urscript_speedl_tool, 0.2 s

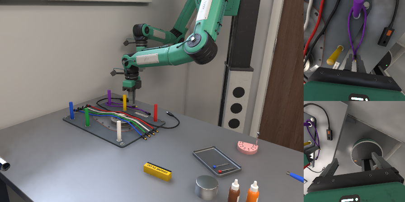R -47 351 1431, 5 99 -14, 8 14 99, 110. L -89 463 1189, 0 100 1, 34 -1 94, 13. Camera 500, 1 36 93, 100 -2 0

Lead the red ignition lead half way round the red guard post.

speedl(in_tool([0.000, 0.000, 0.000, 0.00, 0.00, 0.00]), a=5) # right
rq_move(0) # right
speedl(in_tool([-0.001, -0.004, -0.167, 0.00, 0.00, 0.00]), a=5) # left
rq_move(225) # left
